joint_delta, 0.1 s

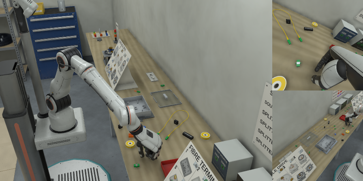R joints 56 25 96 16 53 -70, 464 -437 23, -15 15 -98, 94 -27 -19, 4, tips 21 47 177, 23 83 177, 9 62 106, -14 57 94, -30 56 85. Torso joints 405. Base. Camera 189 -1406 952, 21 85 -48, 97 -25 -4

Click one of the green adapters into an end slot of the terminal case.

R500501502496499502502t500500499i499504501m500500500r500500500l500500500 B500500500
